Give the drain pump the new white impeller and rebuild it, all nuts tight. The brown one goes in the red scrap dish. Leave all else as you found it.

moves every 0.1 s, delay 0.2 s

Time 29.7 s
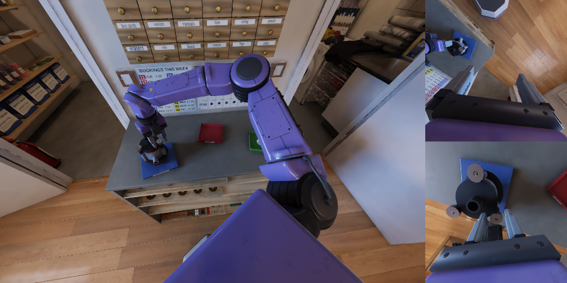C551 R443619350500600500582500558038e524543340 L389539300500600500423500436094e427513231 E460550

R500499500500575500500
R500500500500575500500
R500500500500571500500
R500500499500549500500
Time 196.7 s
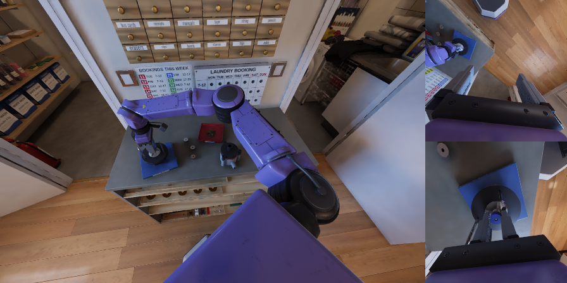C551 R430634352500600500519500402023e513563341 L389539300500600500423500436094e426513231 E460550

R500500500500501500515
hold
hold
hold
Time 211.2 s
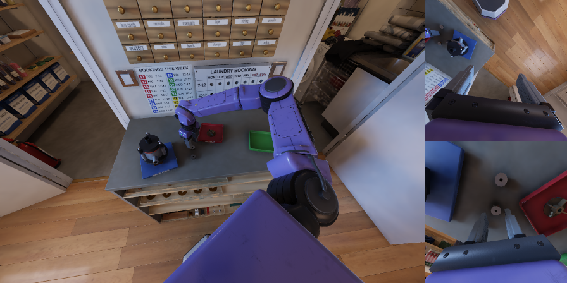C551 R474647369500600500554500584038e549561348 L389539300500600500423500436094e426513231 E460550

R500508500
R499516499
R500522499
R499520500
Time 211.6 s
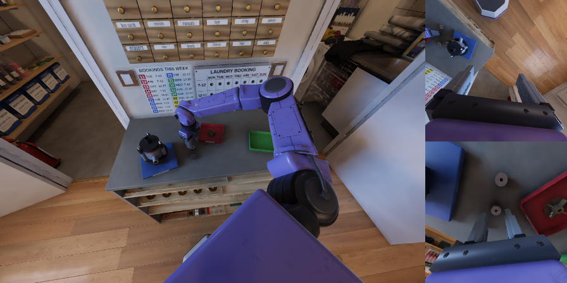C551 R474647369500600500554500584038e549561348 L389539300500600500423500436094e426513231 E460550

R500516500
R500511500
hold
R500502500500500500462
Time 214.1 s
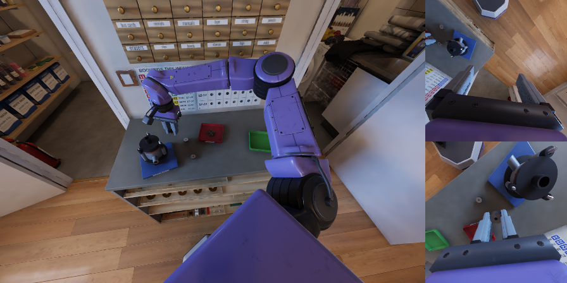C551 R455611358500600501401500513023e538543343 L389539300500600500423500436094e426513231 E460550

R474507484500434501500
R485512490500454500500
R494511496500476500500
R499507499
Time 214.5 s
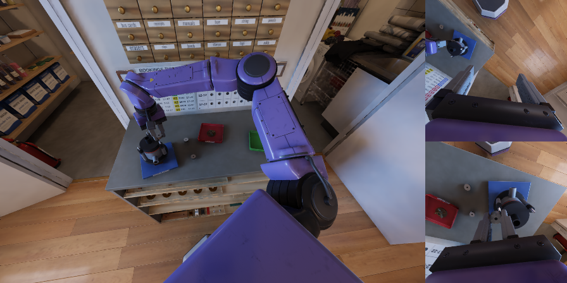C551 R444611351500600500423500437023e527543340 L389539300500600500423500436094e427513231 E460550

hold
hold
hold
R499501501
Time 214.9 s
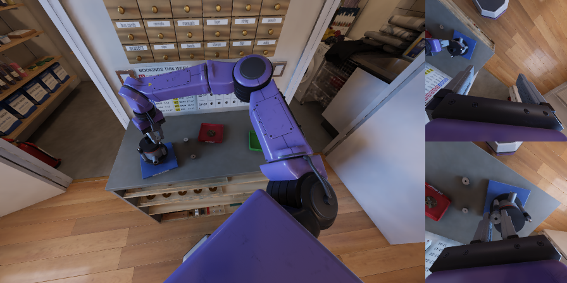C551 R443614350500600501431500428023e525544340 L389539300500600500423500436094e426513231 E460550

R499502502
R499503502
R500503501
R500505500
R500507500
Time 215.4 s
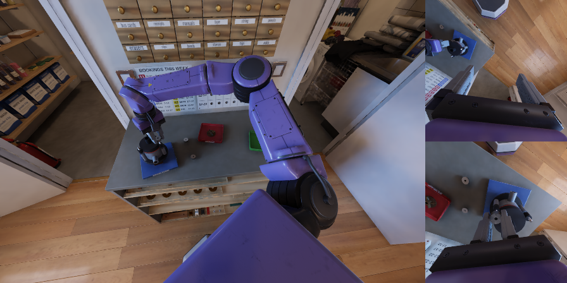C551 R443614350500600500431500428023e525544340 L389539300500600500423500436094e426513231 E460550

R500506500
hold
hold
hold
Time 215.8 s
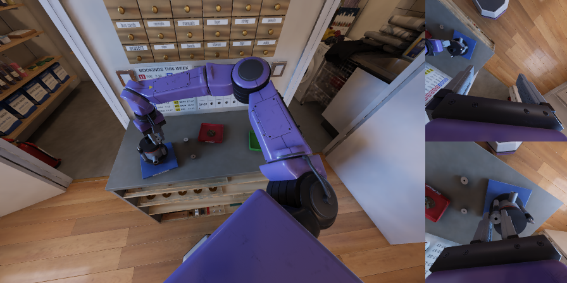C551 R443616350500600501431501428023e524545341 L389539300500600500423500436094e426513231 E460550

R500505500500499500500
R500509500500502500500
R500509500500522500500
R500504500500547501500
R500502500500566501500
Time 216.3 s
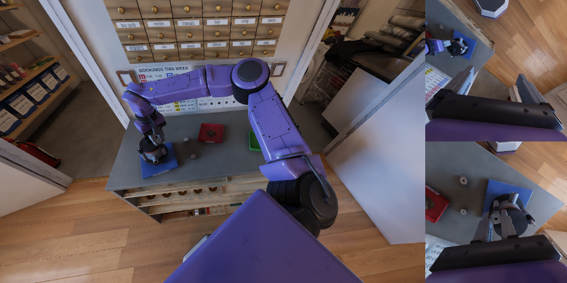C551 R443618350500600500430501428023e524546341 L389539300500600500423500436094e426513231 E460550

R500502500500573500500
R500502500500574500500
R500502500500575500500
R499502500500575501500
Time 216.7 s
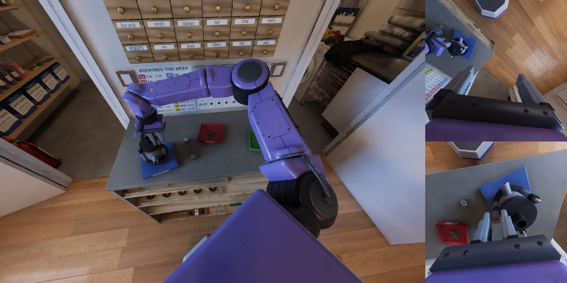C551 R443619351500600500400500495023e524547341 L389539300500600500423500436094e426513231 E460550

R499502500500575500500
R499502500500575500500
R499502500500575500500
R499502500500575500500
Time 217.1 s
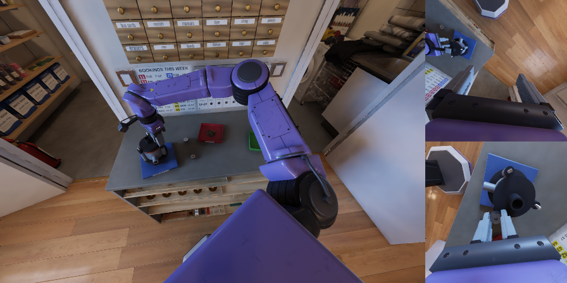C550 R443619351501600500433500575023e524547342 L389538300500600500423500436094e426513231 E460550

R498502501500574500500
R498502501501574500500
R498502501501575500500
R498502501500575500500
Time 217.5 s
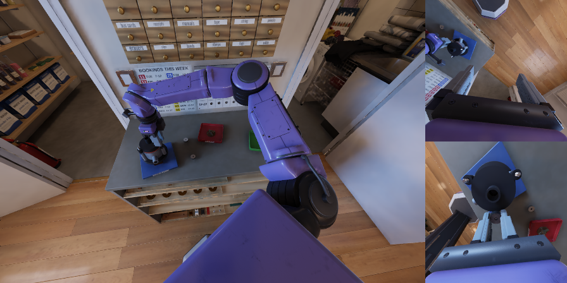C550 R443619350500600499516500599023e524548342 L389538300500600500423500436094e426513231 E460550

R498502502500575500500
R499502502500574500500
R499502502500575500500
R499502502500575500500
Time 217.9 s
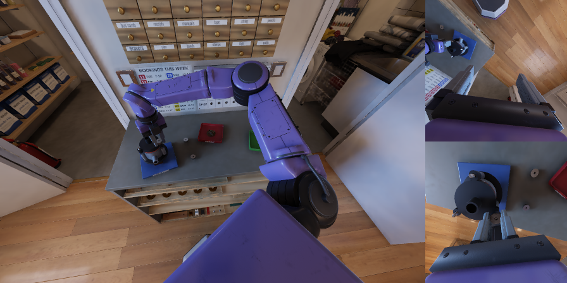C550 R443619350500600499587500549023e525548342 L389538300500600500423500436094e426513231 E460550

R499502502500575499500
R499502502500575499500
R499502502500575499500
R500502502500575500500
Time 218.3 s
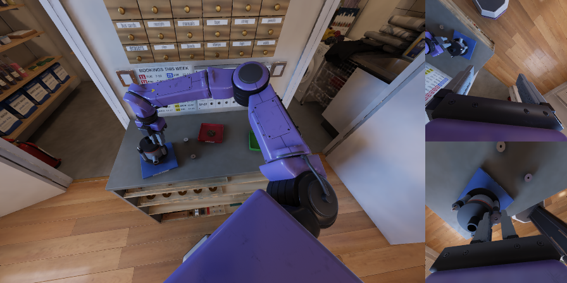C550 R443619350499600500593500463023e525549343 L389538300500600500423500436094e426513231 E460550

R500502502500574500500
R500502502500574500500
R500502501500571500500
R500502501500550500500
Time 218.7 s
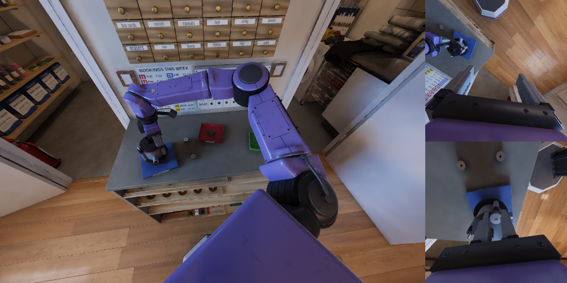C550 R443619350499600500530500405023e525549343 L389539300500600500423500436094e426513231 E460550

R500502501500522500515
R500502501500483500500
R500502501500453500500
R500500500500434500500
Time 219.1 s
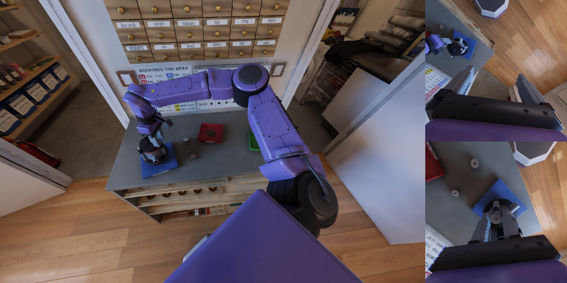C550 R443619350500600500478500402038e525550343 L389539300500600500423500436094e426513231 E460550

R500499499500427500500
R500499499500426500500
R500500500500426500500
R500500500500426500500
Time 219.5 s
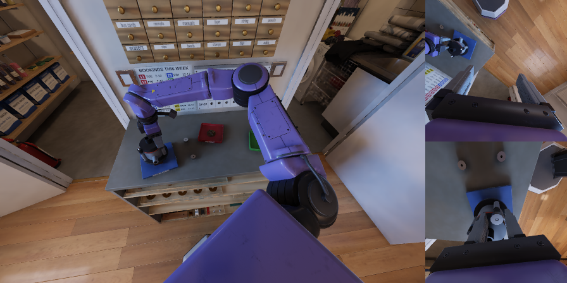C551 R443619350500600500551500414038e525549342 L389539300500600500423500436094e426513231 E460550

R500500500500426500500
R500500500500426500500
R500500500500426500500
R500500500500426500500
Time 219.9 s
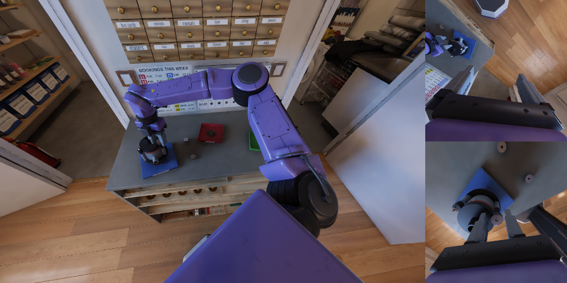C551 R443619350500600499599500486038e525549342 L389539300500600500423500436094e427513231 E460550

R500500500500426500500
R500500500500426500500
R500499500500426500500
R500499500500426501500
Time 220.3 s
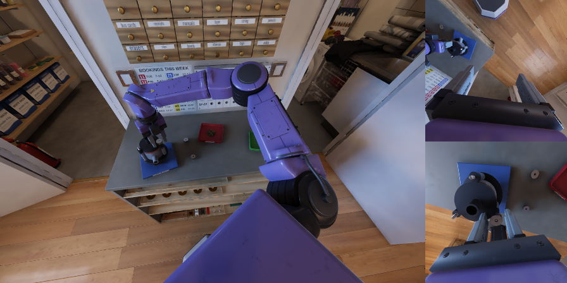C551 R443619350501600500573500568038e524548342 L389539300500600500423500436094e426513231 E460550

R500499500500426501500
R501500500500426500500
R501500500500426500500
R500500500500426500500
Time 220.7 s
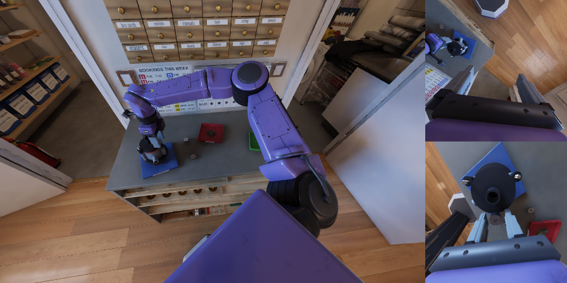C551 R443619350500600500493500600038e525548342 L389539300500600500423500436094e426513231 E460550

R500500500500426500500
R500500500500426500500
R500500499500426500500
R500500499500426500500
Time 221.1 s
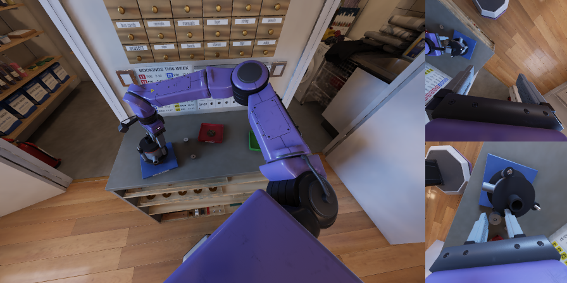C551 R443619351500600500418500557038e525548342 L389539300500600500423500436094e426513231 E460550

R500500500500426500500
R500500500500426500500
R500500500500430500500
R500500500500451500500
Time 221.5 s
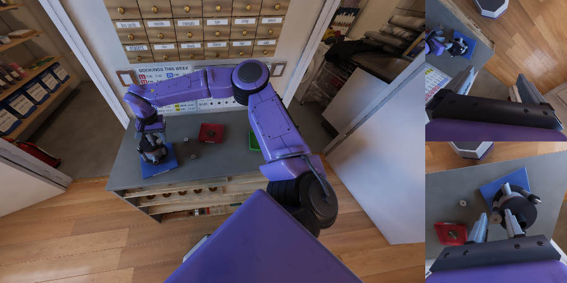C551 R443619350500600500404500472038e525547342 L389539300500600500423500436094e426513231 E460550

R500500500500475500500
hold
hold
hold
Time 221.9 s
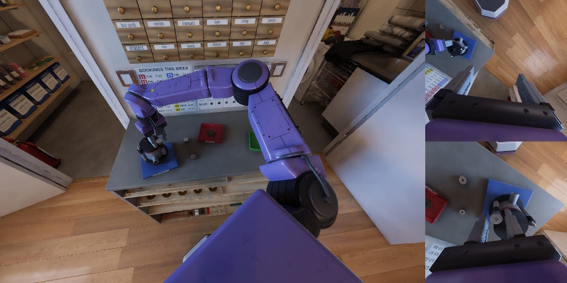C551 R443619351500600500433500426038e525547342 L389539300500600500423500436094e426513231 E460550

R500500499500525500462
R500500499500549500500
R501500499500569500500
R500500499500573500500
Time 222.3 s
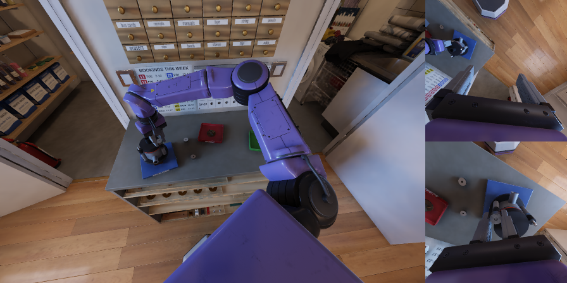C551 R443619350500600500423500436024e525547342 L389539300500600500423500436094e426513231 E460550

R500500499500574500500
R500500499500574500500
R499500499500574500500
R499500499500574500500
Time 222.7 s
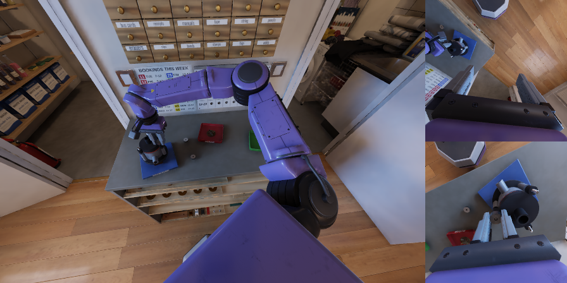C551 R443619350500600500402500518024e525548342 L389539300500600500423500436094e426513231 E460550

R499500499500574500500
R498500499500574500500
R498500500499574500500
R498500500500574500500
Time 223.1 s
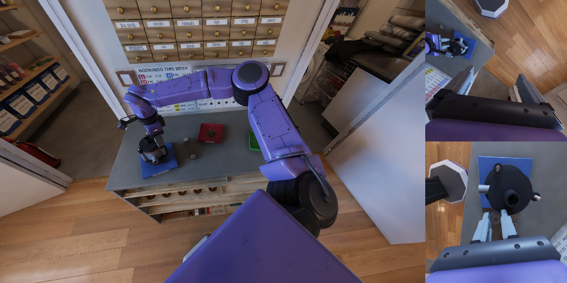C551 R443619350500600501452500588024e524548342 L389538300500600500423500436094e426513231 E460550

R498500500500574500500
R498500501500574500500
R499500501500574500500
R499501501500574500500
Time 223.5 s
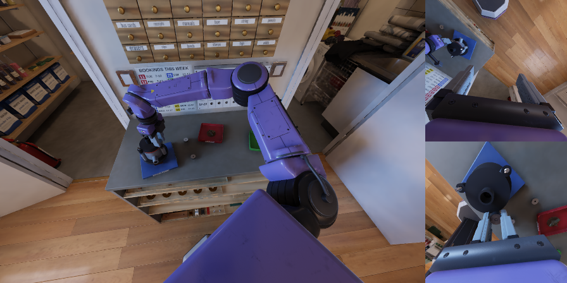C551 R443619350501600500538500593023e525549342 L389539300500600500423500436094e426513231 E460550

R499501501500575500500
R499501501500575500500
R499501501500574500500
R499501501500574500500
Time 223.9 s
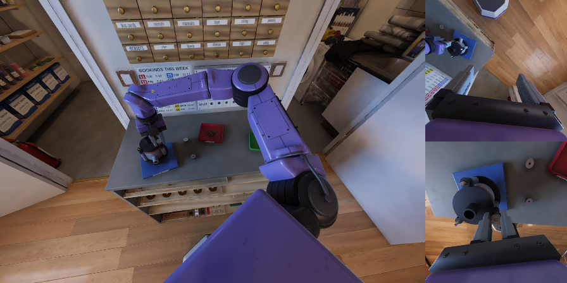C550 R443619350500600499596500528023e525549343 L389538300500600500423500436094e426513231 E460550

R499501501501574500500
R499501501500574500500
R499501501500574500500e500499500
R499501501500574500500
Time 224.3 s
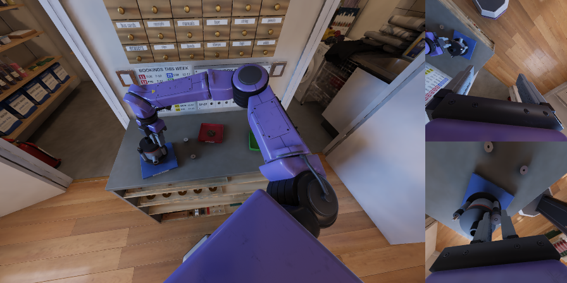C551 R443619350500600500582500443023e525550343 L389538300500600500423500436094e426513231 E460550

R500501501500574500500
R500501501500570500500
R500501501500550500500
R500501501500522500515
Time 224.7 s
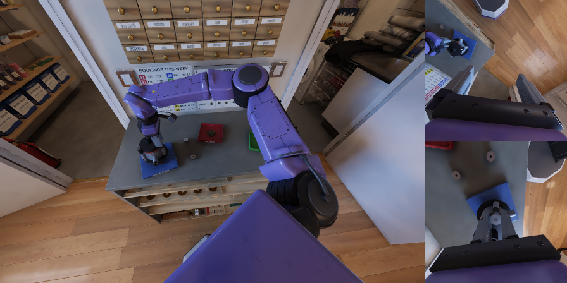C550 R443620350499600500508500400023e525550343 L389539300500600500423500436094e426513231 E460550

R500501501500483500500
R500500500500452500500
R500499500500433500500
R500499499500427500500
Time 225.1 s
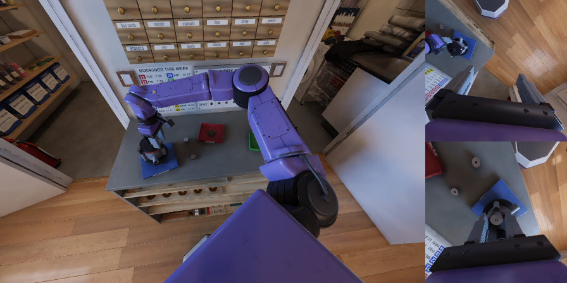C551 R443620350499600500489500401038e525551343 L389539300500600500423500436094e427513231 E460550

R500500500500426500500
R500500500500426500500
R500500500500426500500
R500500500500426500500
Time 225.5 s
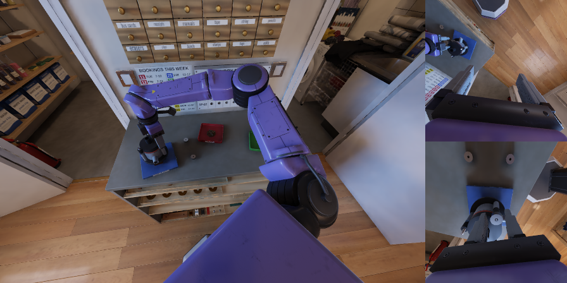C551 R443620350500600500569500427038e525550343 L389539300500600500423500436094e426513231 E460550

R500500500500426500500
R500500500500426500500
R500500500500426501500
R500500500500426501500
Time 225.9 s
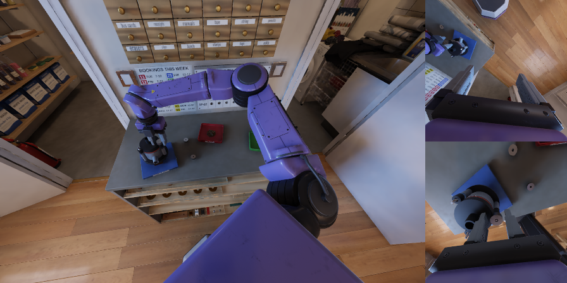C551 R443620350500600499600500508038e525549342 L389539300500600500423500436094e427513231 E460550

R500500500500426501500
R500499500500426500500
R500499499500426500500
R500499499500426500500
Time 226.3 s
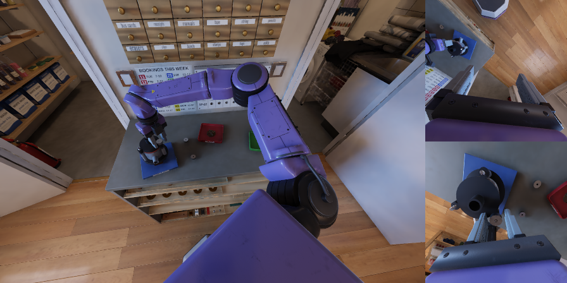C551 R443620350500600500556500583038e525549342 L389539300500600500423500436094e426513231 E460550

R500500499500426500500
R500500500500426500500
R500500500500426500500
R500500500500426500500
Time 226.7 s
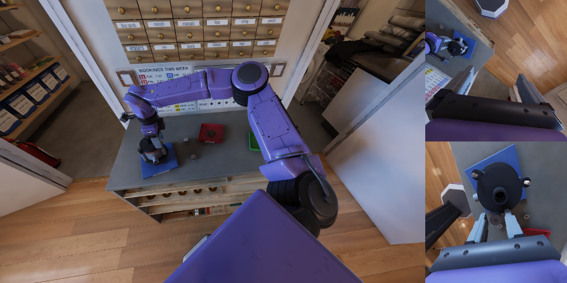C551 R443620350500600500471500596038e525548342 L389539300500600500423500436094e427513231 E460550

R500500500500426500500
R500500500500426500500
R500500500500426500500
R500500500500426500500
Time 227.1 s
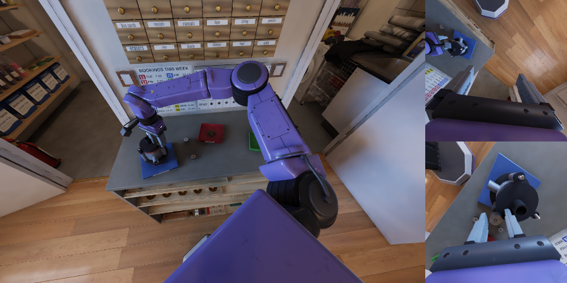C551 R443620350500600500407500538038e524548342 L389539300500600500423500436094e427513231 E460550

R500500500500426500500
R500500500500430500500
R500500500500451500500
R500500500500475500500
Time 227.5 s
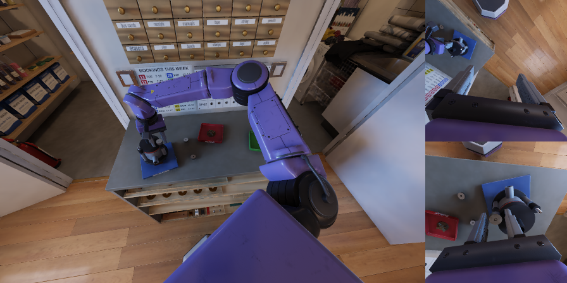C551 R443620350500600500412500452038e525548342 L389539300500600500423500436094e427513231 E460550

R500500500500493500500
hold
hold
R501499500500525500462
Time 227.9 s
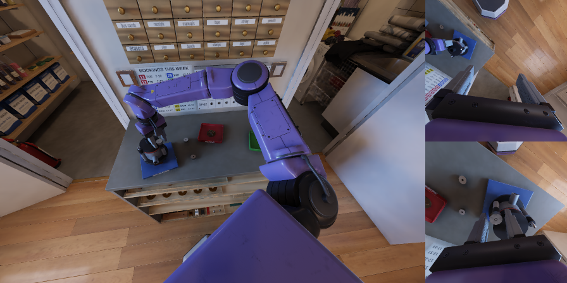C551 R443620350500600500433500426038e525548342 L389539300500600500423500436094e427513231 E460550

R501499500500550500500
R500499500500569500500
R500499499500573500500
R500499499500574500500
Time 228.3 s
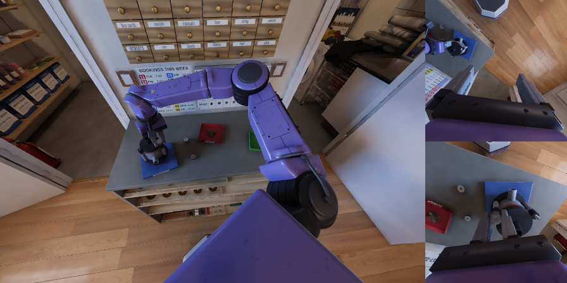C551 R443620350500600500412500453024e525548342 L389539300500600500423500436094e427513231 E460550

R500499499500574500500
R499499499500574500500
R499499499500574500500
R499499499500574500500
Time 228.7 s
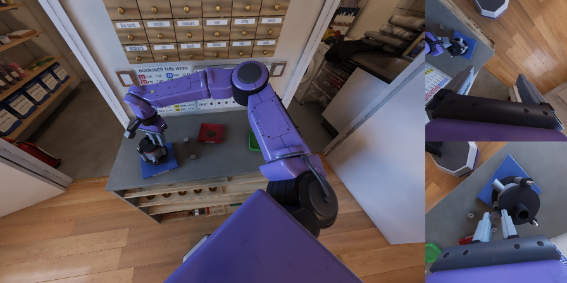C551 R443620350500600500408500539024e524548342 L389539300500600500423500436094e426513231 E460550

R499499500500574500500
R498499500500574500500
R498499500500574500500
R498499500500574500500
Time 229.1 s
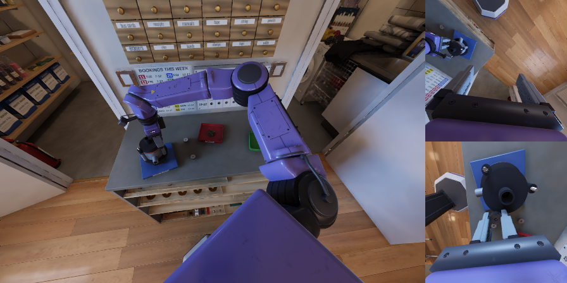C551 R443620350500600500472500596024e524549342 L389539300500600500423500436094e426513231 E460550

R498499501500574500500
R498499501500574500500
R498499501500574500500
R498499502501575500500
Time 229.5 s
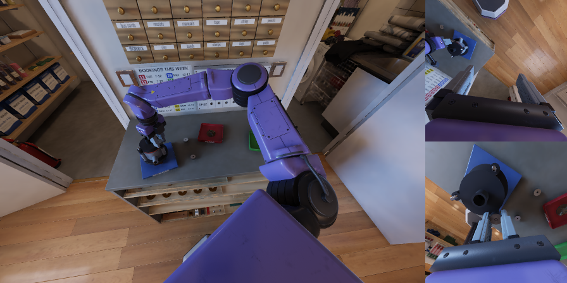C551 R443620350501600500557500582024e524549342 L389539300500600500423500436094e426513231 E460550

R498499502501575500500
R499499502501574500500e500498499
R499499502501574500500
R499499502501574500500
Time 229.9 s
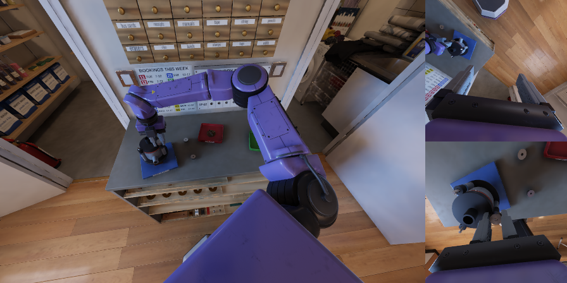C550 R443620350500600499600500506024e525550343 L389539300500600500423500436094e426513231 E460550

R500499502501574500500
R500499502500574500500
R500499502500574500500
R500499502500575500500
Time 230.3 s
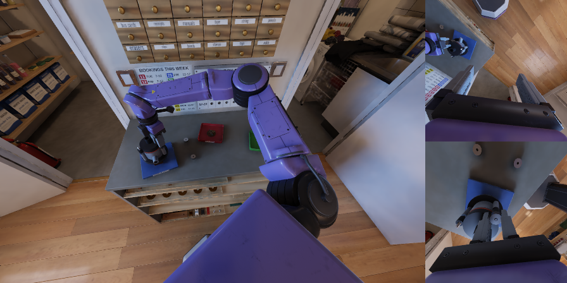C551 R443620350500600500568500427024e525550343 L389539300500600500423500436094e427513231 E460550

R500499501500570500500
R501499501500550500500
hold
hold
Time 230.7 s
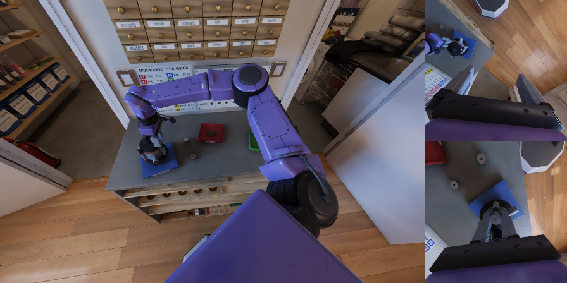C551 R443620350499600500488500401024e525550343 L389539300500600500423500436094e426513231 E460550

R501499500500501500500
hold
hold
R501499500500500500513
hold
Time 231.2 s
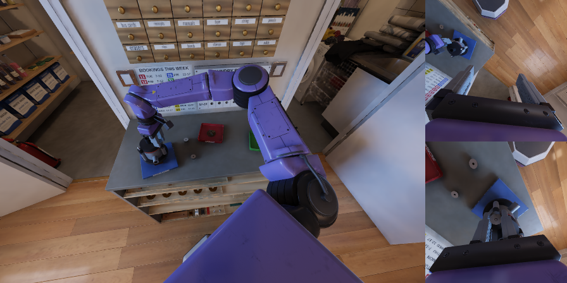C551 R443620350499600500475500403024e526551343 L389539300500600500423500436094e427513231 E460550

hold
R500500500
R500499500500499500500
R500494500500493500500
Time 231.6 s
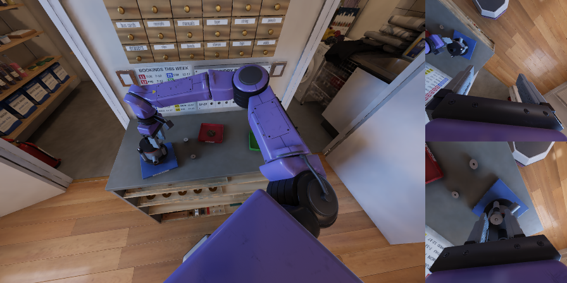C551 R443620350499600500475500403037e525551343 L389539300500600500423500436094e426513231 E460550

R500486500500486500500
R500476500500481500500
R501469502500478500500
R509471514500465500500
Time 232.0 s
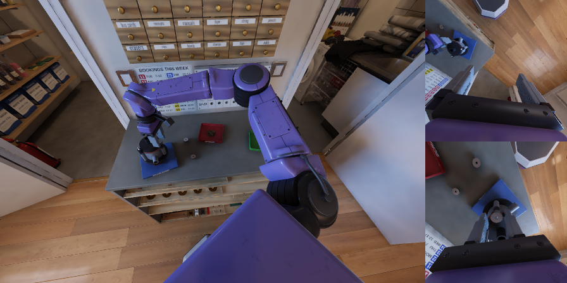C551 R443617350499600500485500401037e526550343 L389539300500600500423500436094e427513231 E460550

R517480528500450500500
R526499543500439500500
R530516550500435499500
R531532551500434500500
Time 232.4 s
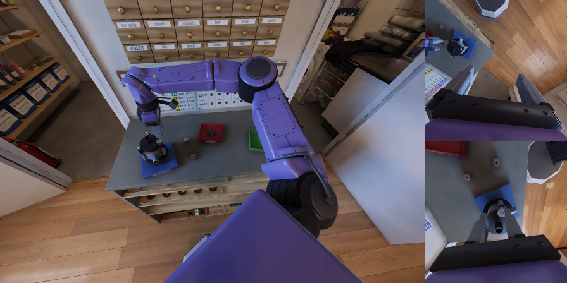C550 R446608356499600500530500404037e529546342 L389539300500600500423500436094e427513231 E460550

R529542547501434500500
R525550541501434500500
R520554534501434500500
R516557526500434500500
